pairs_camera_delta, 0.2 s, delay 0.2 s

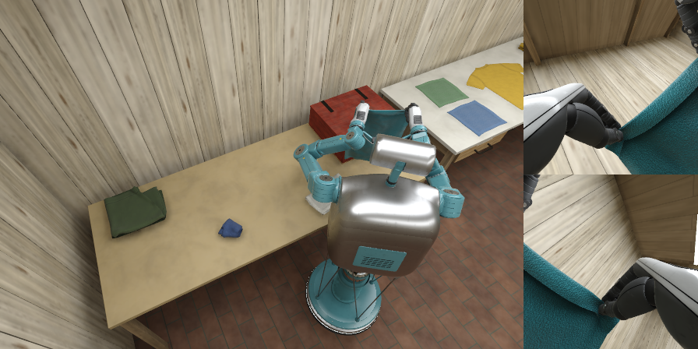R 671 -295 1473, 8 -40 91, 1 -92 -40, 0, tips 14 36 126, 17 52 126, 5 52 126. L 477 -314 1501, 26 -38 89, -10 90 41, 0, tips 14 -35 125, 18 -49 125, 4 -49 127. Base. Camera 2299, -4 -62 -78

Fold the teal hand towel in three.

R: position x=-2 y=+0 z=-1 rotation rx=+0.1 ry=+0.1 rz=+0.0 grip=-1 thumb thumb_x=+4 thumb_y=+25 thumb_z=-10 index index_x=+2 index_y=-16 index_z=-6 middle middle_x=+0 middle_y=-8 middle_z=-4 | L: position x=-2 y=+1 z=-1 rotation rx=+0.1 ry=+0.1 rz=-0.1 thumb thumb_x=+3 thumb_y=-23 thumb_z=-9 index index_x=+1 index_y=+12 index_z=-5 middle middle_x=+0 middle_y=+9 middle_z=-5 | base forward=-63 left=+85 turn_left=+13.0
